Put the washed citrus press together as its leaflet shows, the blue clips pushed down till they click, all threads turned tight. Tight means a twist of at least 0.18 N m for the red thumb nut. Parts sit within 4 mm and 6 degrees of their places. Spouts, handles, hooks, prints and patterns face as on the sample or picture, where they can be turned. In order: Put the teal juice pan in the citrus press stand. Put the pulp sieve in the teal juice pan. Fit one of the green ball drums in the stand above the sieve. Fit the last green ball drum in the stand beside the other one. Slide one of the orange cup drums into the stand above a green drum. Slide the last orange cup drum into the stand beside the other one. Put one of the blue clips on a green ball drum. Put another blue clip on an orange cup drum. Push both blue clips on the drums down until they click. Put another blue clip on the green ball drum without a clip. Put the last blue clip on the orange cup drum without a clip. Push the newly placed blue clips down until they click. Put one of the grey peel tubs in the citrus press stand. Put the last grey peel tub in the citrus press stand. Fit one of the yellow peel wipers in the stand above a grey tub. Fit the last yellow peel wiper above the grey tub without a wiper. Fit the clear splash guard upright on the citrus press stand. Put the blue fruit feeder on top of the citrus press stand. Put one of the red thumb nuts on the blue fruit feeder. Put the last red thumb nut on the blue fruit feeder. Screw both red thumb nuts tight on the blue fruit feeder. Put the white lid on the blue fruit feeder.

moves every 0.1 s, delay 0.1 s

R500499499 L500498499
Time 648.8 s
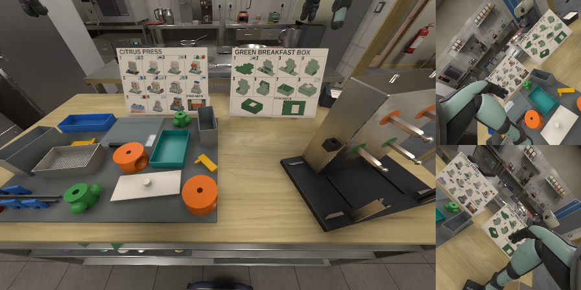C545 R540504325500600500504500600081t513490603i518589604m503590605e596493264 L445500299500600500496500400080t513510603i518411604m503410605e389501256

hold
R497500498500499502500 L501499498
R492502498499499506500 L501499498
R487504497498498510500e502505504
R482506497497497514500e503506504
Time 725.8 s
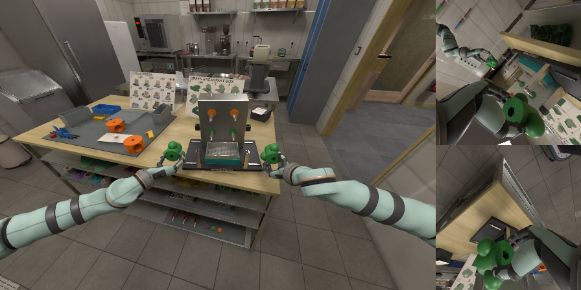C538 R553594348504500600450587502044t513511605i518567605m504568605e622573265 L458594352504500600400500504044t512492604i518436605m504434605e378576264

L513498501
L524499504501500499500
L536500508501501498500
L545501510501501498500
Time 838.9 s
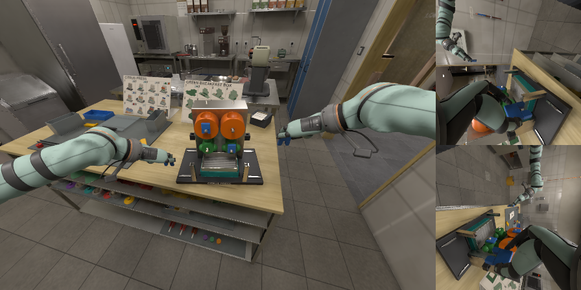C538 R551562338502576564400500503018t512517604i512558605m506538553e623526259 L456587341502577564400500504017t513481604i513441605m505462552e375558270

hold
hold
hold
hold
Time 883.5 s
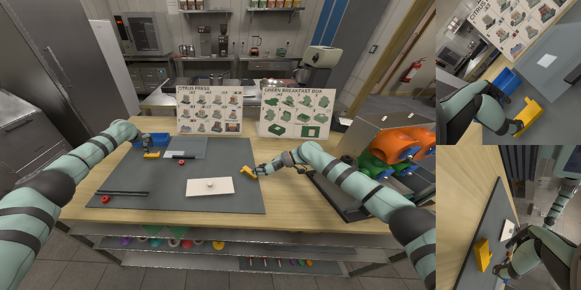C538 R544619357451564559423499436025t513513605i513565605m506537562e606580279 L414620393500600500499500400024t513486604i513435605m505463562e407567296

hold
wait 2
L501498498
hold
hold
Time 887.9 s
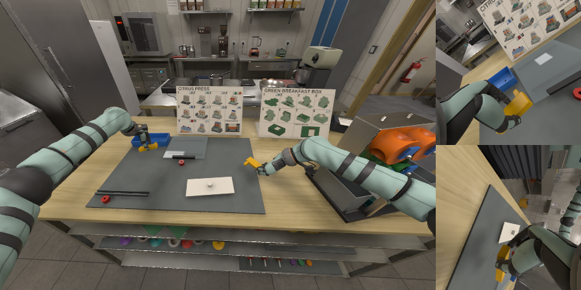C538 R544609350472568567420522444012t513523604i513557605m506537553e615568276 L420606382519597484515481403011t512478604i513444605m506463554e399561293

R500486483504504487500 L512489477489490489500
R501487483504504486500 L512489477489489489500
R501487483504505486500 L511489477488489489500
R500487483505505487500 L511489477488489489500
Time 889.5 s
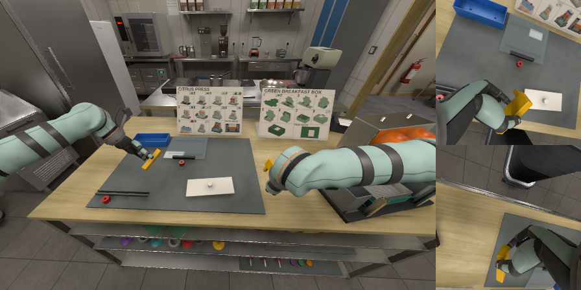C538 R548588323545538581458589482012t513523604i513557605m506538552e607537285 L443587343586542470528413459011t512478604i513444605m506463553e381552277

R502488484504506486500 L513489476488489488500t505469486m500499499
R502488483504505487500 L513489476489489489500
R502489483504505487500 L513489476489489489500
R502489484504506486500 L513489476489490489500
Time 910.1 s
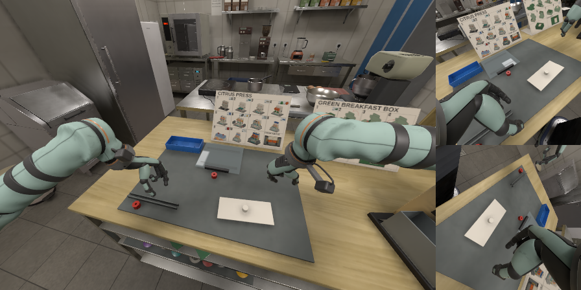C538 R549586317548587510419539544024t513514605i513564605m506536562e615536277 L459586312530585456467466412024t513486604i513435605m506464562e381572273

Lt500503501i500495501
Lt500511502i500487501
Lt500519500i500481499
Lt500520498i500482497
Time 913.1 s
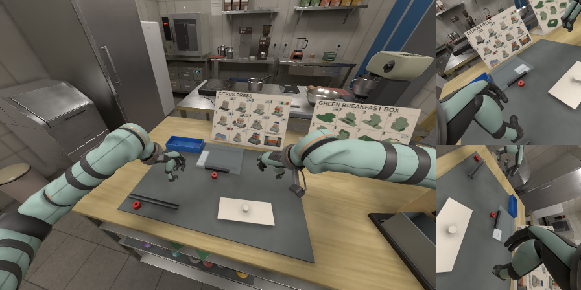C538 R543590330523595522431499573039t513514604i518565606m504565605e618544275 L469596333524595478472485405018t514483591i514440591m506464562e395582283

R493504513510510512500t500507499i500494499m500497499 L514511525510499503500t499500500i500502500e522516508
R493504513510510511500t500497501i500501500m500500501 L513511525510498503500t500495499i501507498m500500498
R493504514510511511500i500502500 L513512525511498503500t500499500i500499500m500499500
R493503514510511512500 L514512525511499503500m500500501
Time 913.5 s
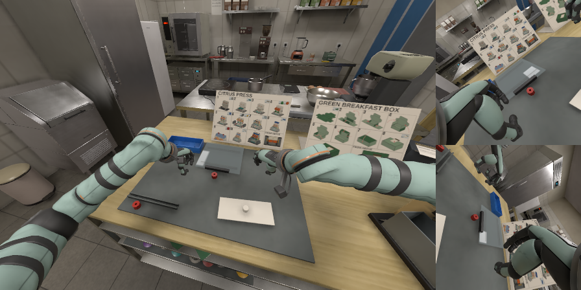C538 R539592337511594533446477581032t513518604i518561605m504563605e617552276 L475602345519598492474497404013t514480590i515444590m506464561e404588286

R492503513510511512500 L514512525510499504500
R492504513510511511500m500500499 L513511525510499504500
R492504513510511511500 L513512525510499503500
R492504513510511512500 L513512525510499503500
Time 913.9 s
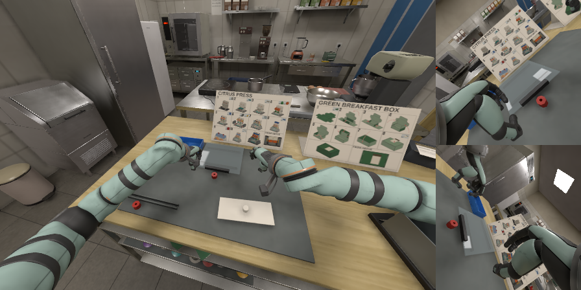C538 R536594344501589546466457584036t513515605i518564605m504563605e614563278 L481608357513599506475509404016t514481591i514440591m506464563e412592289

R492505513509510512500 L513512524510499503500
R492505514509511511500 L513514523510499503500
R492504514510511511500 L511518520509499502500
R492504513510511511500 L508521515507499502500
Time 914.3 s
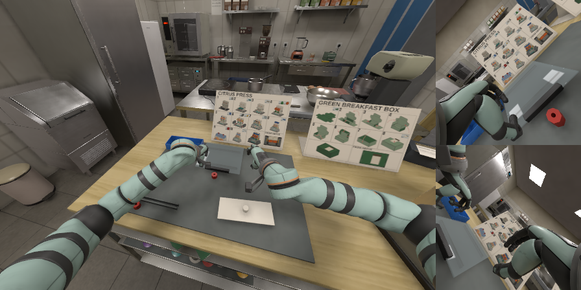C538 R532596351494581558490442581036t513515605i518564605m504564605e608576279 L487614368508598520475521405016t514481591i514440591m506464563e421594291

R492504513510511511500 L504523510505499501500
R492504512510510511500e479523502 L502522505
R493503509508508509500 L501517501501500500500
R495502506505505506500 L500510499
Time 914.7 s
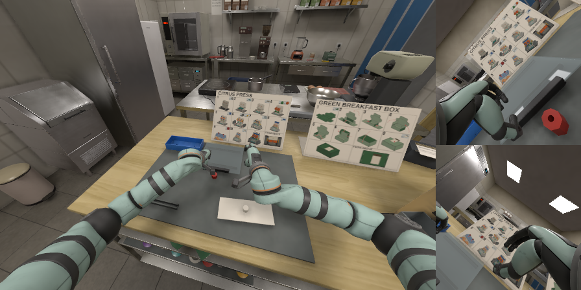C538 R529598357492571570512431571036t513515605i518564605m504564605e599588280 L489624372507597525476526406016t514481591i514440591m506464563e425597290

R497500503503503503500 L500504499
hold
R500498499500500500500
hold
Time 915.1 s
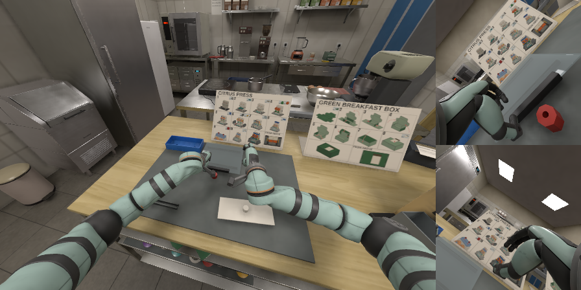C538 R528599359492568573518429568036t513515605i518564605m504564605e596592280 L489627372507597525476526407016t514481591i514440591m506464563e425598289

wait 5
L499498499
hold
L499498499
hold
hold
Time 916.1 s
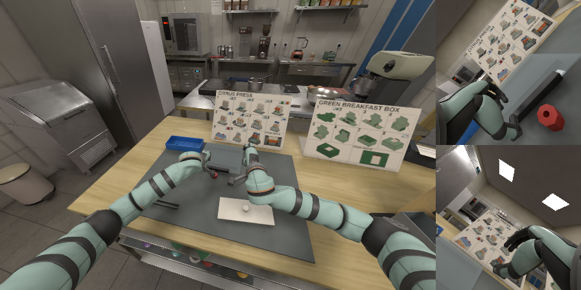C538 R528599359492568572518429569036t513515605i518564605m504564605e596592280 L489626372507597525476526407016t514481591i514440591m506464563e425598289

L500499499
L500503499
L499507498
L499508498
L500508499
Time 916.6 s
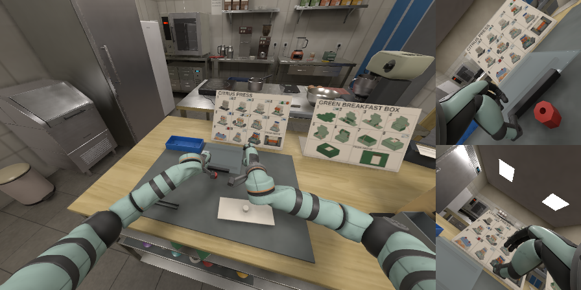C538 R528599359492568572518429569036t513515605i518564605m504564605e596592280 L488629372507597525476526407016t514481591i514440591m506464563e425598289

L500507499
L500505499
L500502499
hold
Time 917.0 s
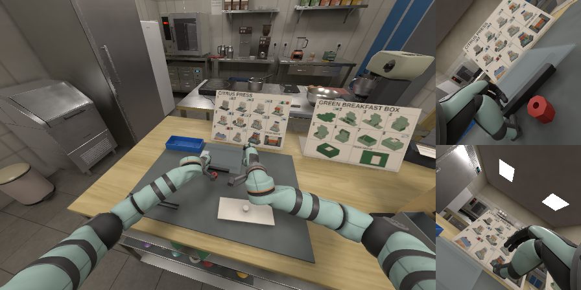C538 R528599359492568573518429569036t513515605i518564605m504564605e596592280 L489632372507596525476526407016t514481591i514440591m506464563e426600288

Li500501501
L499500499
Lt500497500i500502501
Lt501495500i501505500
hold
Li501505500
Li500505500
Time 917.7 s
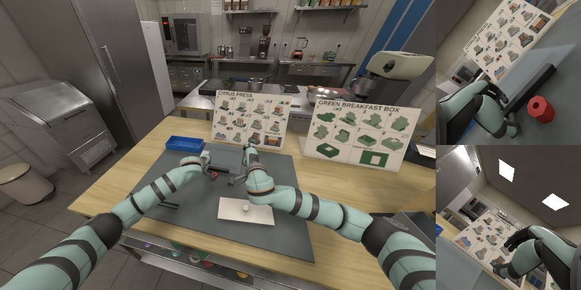C538 R528599359492568572518429569036t513515605i518564605m504564605e596592280 L489632372507596526476526407011t514477591i515442591m506464563e426600288

Lt500499500
Lt500498500i500504501
Lt500497500i500504501
Lt500502500
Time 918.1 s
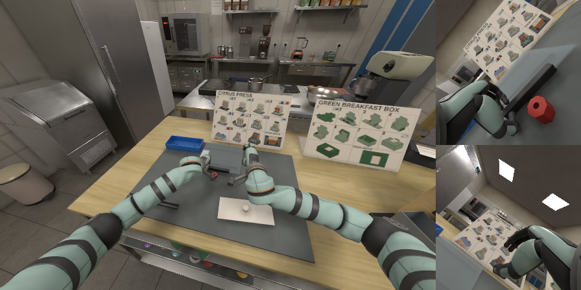C538 R528599359492568573518429569036t513515605i518564605m504564605e596592280 L489632372507596526476526407008t515476591i515445591m506464563e426600288

Li501505500
hold
Li501505500
Li500504501
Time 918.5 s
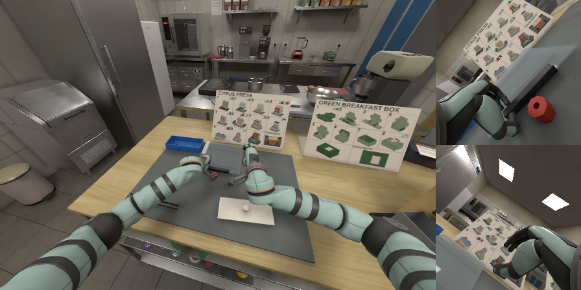C538 R528599359492568572518429569036t513515605i518564605m504564605e596592280 L489632372507596525476526407008t514477591i515449591m506464563e426600288

Li500504501
Li500504501
Lt500497499i500501499m500500499
Lt501492497i501505497m500500498
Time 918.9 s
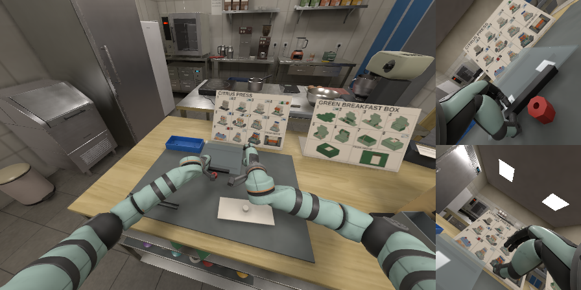C538 R528599359492568573518429569036t513515605i518564605m504564605e596592280 L489632372507596525476526407007t514478591i515452592m506464563e426600288

Lt501489495i502508495m500500497
Lt501489495i502509495m500500497
L500499500496500501500m500500497
L500497500492500502500m500500497
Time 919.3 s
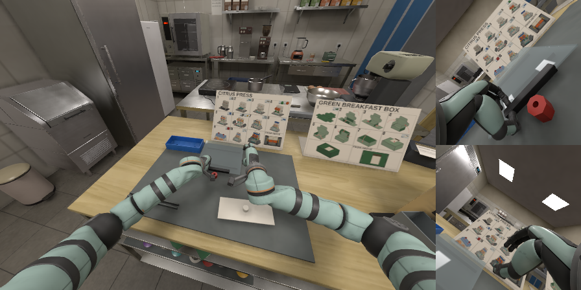C538 R528599359492568573518429569036t513515605i518564605m504564605e596592280 L489632372507597524476525406005t515475591i516452591m506464559e426600288

L500490500488500503500
R498499499 L500482498484500504500m500500497
R491501499 L500475498483500505500
R482503500 L500472498483500505500
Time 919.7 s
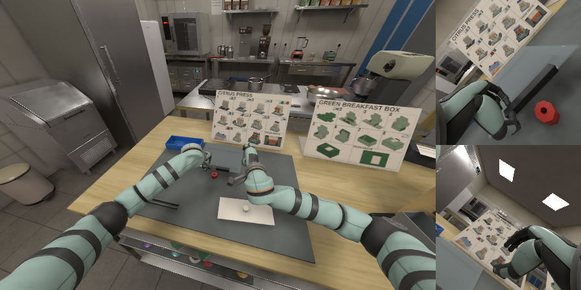C538 R526599359492568572518430569036t513515605i518564605m504564605e594592280 L488626371500600501475501403005t515475591i517452591m506464555e431591294

R472506502e475505510 L500471500483500504500m500500498
R466508504e469505512 L500472501484500504500
R463509504e466506510 L501477503487500503500
R464508503e466504508 L501483504491500502500m500499499
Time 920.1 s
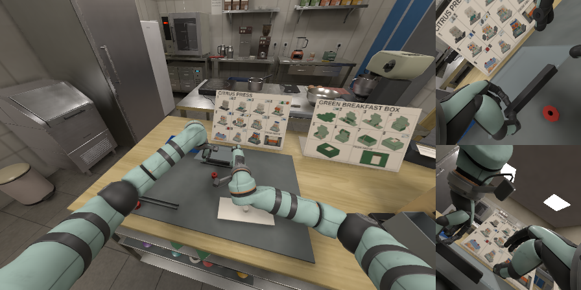C538 R515603361492568573518429569036t513515605i518564605m504564605e585594283 L488617371495598479476479405005t515475591i517452591m506464554e437582300

R471507502 L501489501495501501500
R479504501 L500495499499501501500
R489501499
R497499499
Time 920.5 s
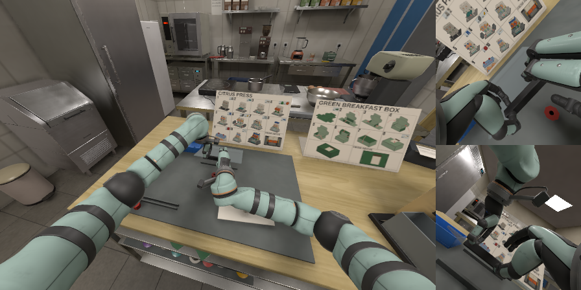C538 R503606362492568573518429569036t513515605i518564605m504564605e573597286 L488614372493596473476472407005t515475591i517451591m506463553e442576303

hold
hold
L500498498
hold
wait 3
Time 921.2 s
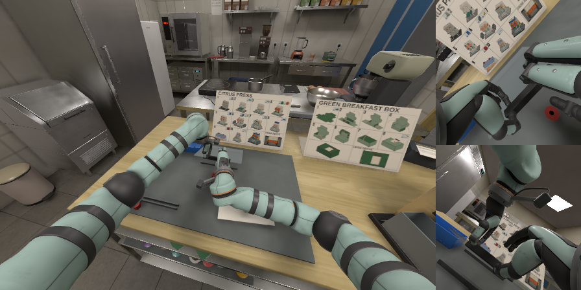C538 R503606362492568572518429569036t513515605i518564605m504564605e572597286 L488614372493596473476472407005t515475591i517451591m506463553e442576303

hold
L500497497
hold
L500498498
hold
R499499499
R496503502501499500500
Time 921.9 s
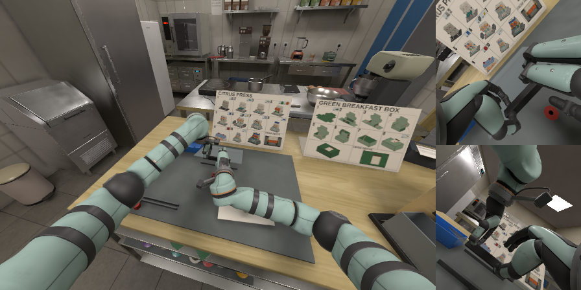C538 R503606362492568572518429569036t513515605i518564605m504564605e572597286 L488614372493596473476472407005t515475591i517451591m506463553e442577303

R494508505503498501500
R494510507
R496509508501499501500
R497507508
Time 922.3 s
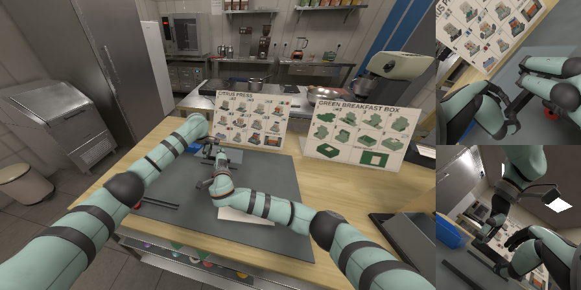C538 R501610365490566574517428567036t513515605i518564605m504564605e570597287 L489614372493596473476472407005t515475591i517451591m506463553e442577303

R498505507
hold
R500499500
hold
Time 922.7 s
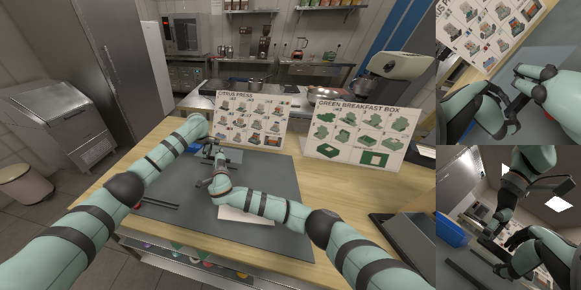C538 R500613368489566574517428567036t513515605i518564605m504564605e568596287 L489614372493596473476472407005t515475591i517451591m506463553e442577303

hold
Rt500503500i500498500m500498500
Rt500506500i500495500m500496500
Rm500496500
Rt500505500i500495500m500496500
Rt500505500i500495500m500496500
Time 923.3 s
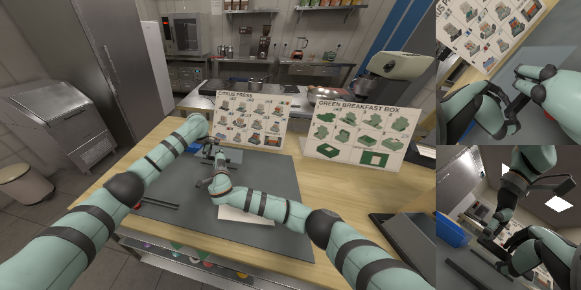C538 R500613368489566574517428567027t513520605i518559605m504560605e568596287 L489614372493596473476472407005t515475591i517451591m506463553e442577303

Ri500496500m500496500
Rt499504500i500495500m500496500
Rt499504500i500495500m500496500
Rt500505500i500495500m500496500
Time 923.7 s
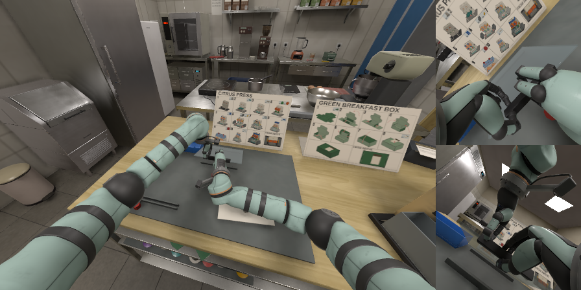C538 R500613368489566574517428567017t513525605i518554605m504555605e568596287 L489614372493596473476472407005t515475591i517451591m506463553e442577303

Rt500500499i501500500m500496501
Rt500505499i500497499m499500500
Rt501511497i500494498m500499499
Rt501516495i499490497m500497498
Rt501515495m500495498
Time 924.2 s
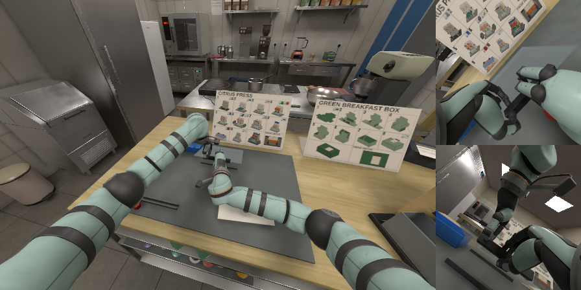C538 R500613368489566574517428567014t513526605i518552605m503554606e568596287 L489614372493596473476472407005t515475591i517451591m506463553e442577303

Rt502515495i499489497m500494498
Ri499489496
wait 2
Lt500495498i500505498
Lt501500500i500501500
Lt500501500i500499500
Lt500502500i500498500
Lt499503499i500498499
Lt499503500i500497500
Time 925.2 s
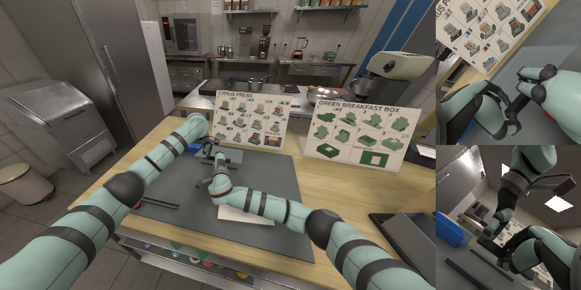C538 R500613368489566574517428567013t512527605i517551605m503553605e568596287 L489614372493596473476472407007t516476591i516450592m506463553e442577303

Lt499508501i499490500m500501503
Lt499504500i498491500m500500505
Lm500500506
Lm500500505
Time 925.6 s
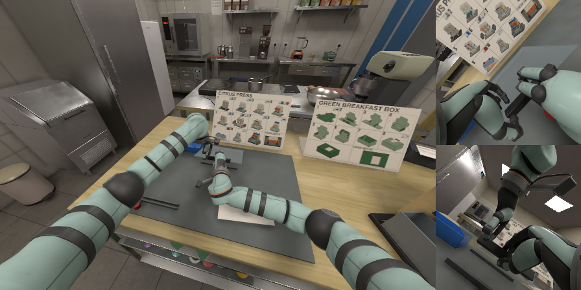C538 R500613368489566574517428567013t512527605i517551605m503553605e568596287 L489614372493596473476472407017t514483591i515442591m506463556e442577303

L500493500i499499500m500500504
L501483502
R501493502 L497475499501501500500m500500502
R503484508498501500500e500488509 L488470491502503499500
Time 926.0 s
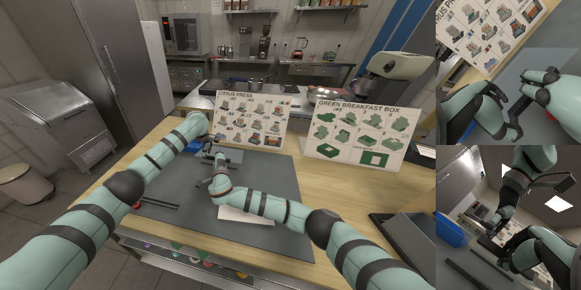C538 R500613368489566574517428567013t512527605i517551605m503553605e568596287 L489611373493596473476472407018t514482591i514439591m506463561e443575303

R503476515497501500500e499482513 L477470481503506498500e465503497
R503470519496501499500e497479514 L468476470503509498500
R504467522494501500500e496476514 L463479464503510497500
R506466523491501501500e496473514 L462480463503511497500
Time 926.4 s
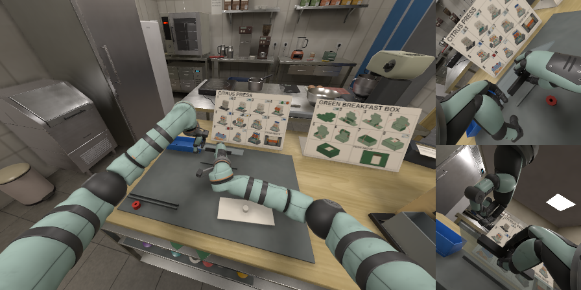C538 R501604374490569571518431570012t513527604i517551605m503553605e568589291 L480599365493597479467477408018t514482591i514439591m506463562e428576302

R507467522488501502500e494470514 L463480463504511498500
R506469521485500504500e492469514 L464480463504510498500
R506469521483500505500t500514496i500490497e489467513 L464480463503510497500
R507470520483500505500e486466512 L463480464502511497500
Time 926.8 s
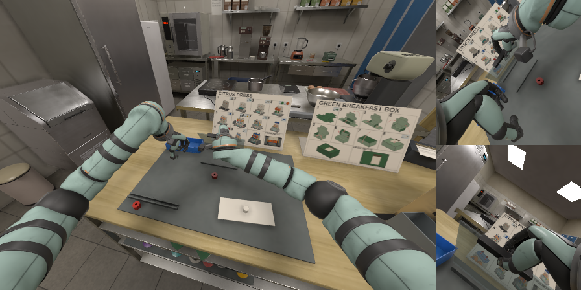C538 R504592385488581558521445581011t513528604i517551605m503552605e566577298 L464591350494599487452486413018t514482591i514439591m506463562e407580292

R505471516483500504500 L467482468502510498500
R504472509483500504500 L476486475502507499500
R503474502483500505500 L486491484501504499500
R502475498483500505500 L495495493500502500500
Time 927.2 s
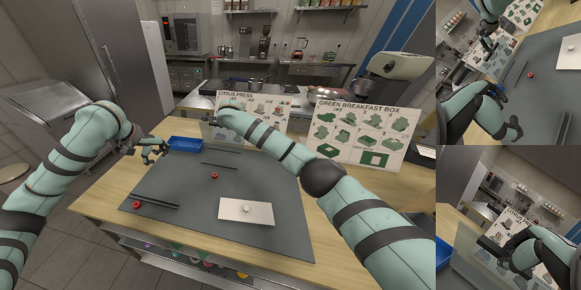C538 R506580392482592534524470593011t513528604i517551606m503552605e560563302 L450584338496600493440492420018t514482591i514439591m506463562e392579281

R505476493484500504500 L500498498
R512474486485499503500
R521474478490497503500
R532476470496496501500
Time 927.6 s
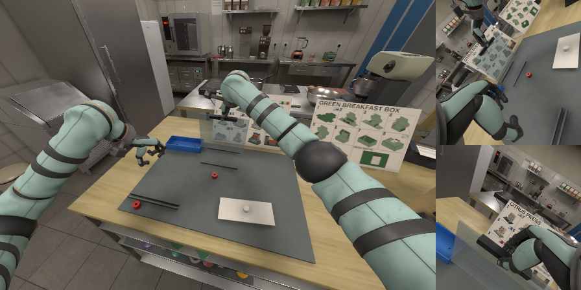C538 R508570388476597510524496597011t512528605i517551605m503552605e555552303 L448584336497600493439492421018t514482591i514439591m506463562e391578280

R539478466499496500500e546510497
R540479466499496500500e545507494
R540479466499496500500 L501498498
R539479466500495499500
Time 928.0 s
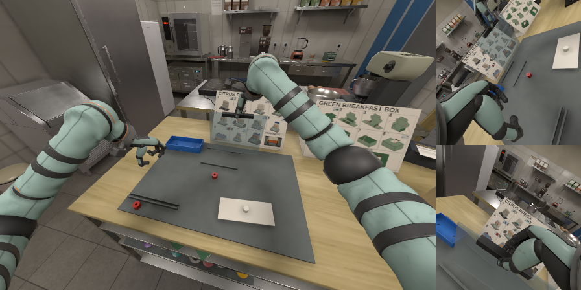C538 R522561375474596505518500598011t512528605i517551605m503552605e573556302 L448583336496600493439492421018t514482591i514439591m506463562e390578280

R538479465500495499500
R539479465499496500500
R539479466499496500500
R539480466499496500500
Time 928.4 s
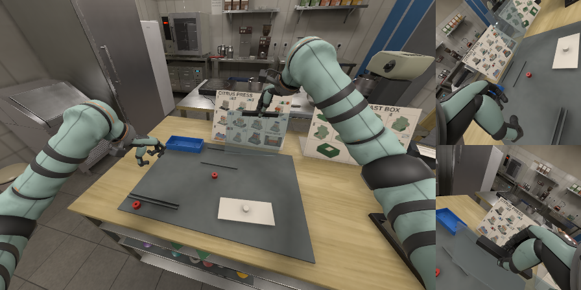C538 R538552360474596503511499599011t512528605i517551605m503552605e592555296 L448583336497600492439492421018t514482591i514439591m506463562e390578280

R534482470499496500500
R525486477499497499500
R515491486500498499500
R506496494
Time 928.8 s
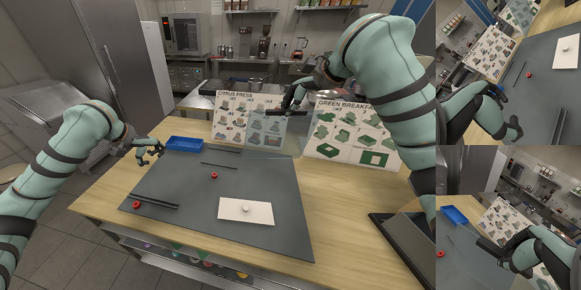C538 R552545348474597502505500600011t512528605i517551605m503552605e605552288 L448583336496600493439492421018t514482591i514439591m506463562e390578280

R501498498
hold
hold
Rt502514495m501495497
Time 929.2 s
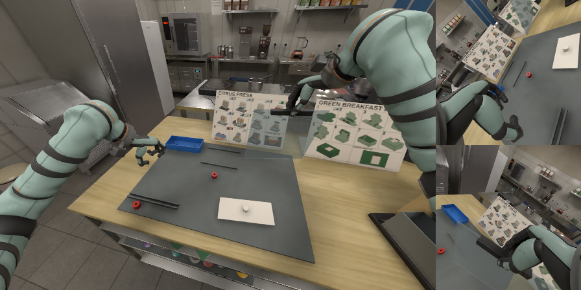C538 R554544347474597501504500600011t512528605i517551605m503552605e607551286 L448583336496600492439492421018t514482591i514439591m506463562e390578280

R501498498
hold
hold
hold
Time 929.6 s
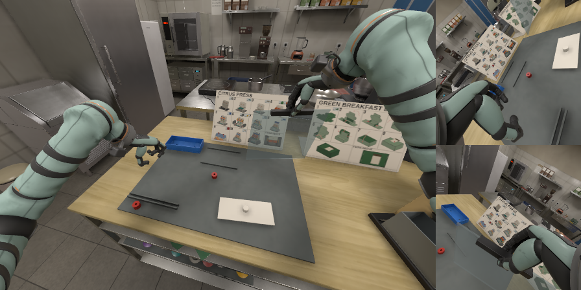C538 R554544347474597501504500600011t512528604i517551605m504552604e607551286 L448583336496600492439492421018t514482591i514439591m506463562e390578280

hold
B497497500
B491492500
B485486500
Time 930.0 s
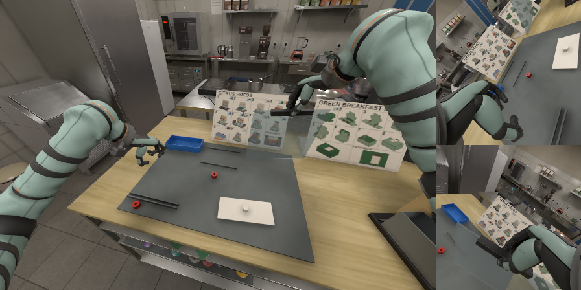C538 R554545347475597501504500600011t512528604i517551605m504552604e607551286 L448584336497600492439492421018t514482591i514439591m506463562e390578280

R504496494 B479480500
B474474500
B468469501
B464465501
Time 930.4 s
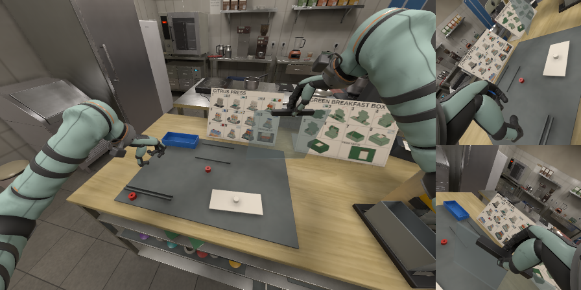C538 R554544346474597501504500600011t512528604i517551605m504552604e607551287 L448583335496600493439492421018t514482591i514439591m506463562e389578281

B460462500
B457458500
B454455501
B452454501
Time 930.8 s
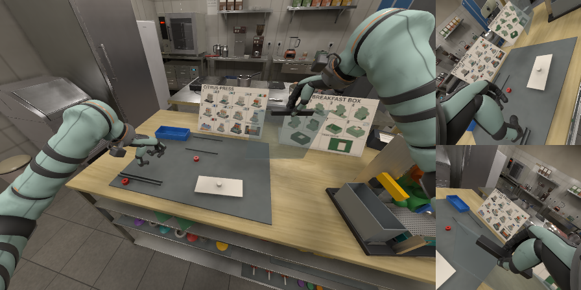C538 R554544346475597501504500600011t512528604i517551605m504552604e605551288 L448583336497600492439492421018t514482591i514439591m506463562e388578282

B450453500
B450452500
B450452500
B451453501
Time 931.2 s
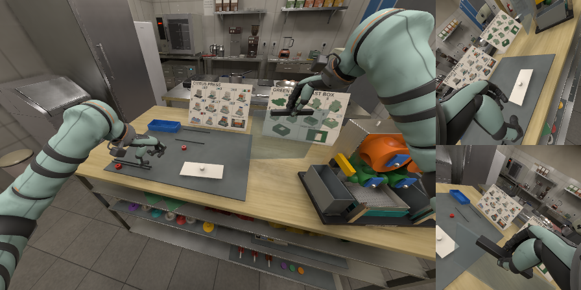C538 R554544347474597501504500600011t512528604i517551605m504552604e605551289 L448583336496600493439492421018t514482591i514439591m506463562e387578283

B453455501
B456458500
B460461500
B464464500
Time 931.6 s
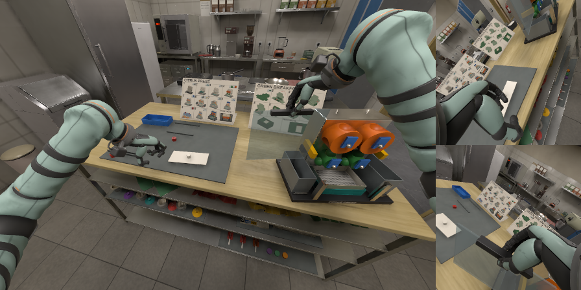C538 R554544347474597501504500600011t512528604i517551605m504552604e604551289 L448583336496600493439492421018t514482591i514439591m506463562e388578283

Rt503514495 B468469500
B472474501
B478479501
B484485500
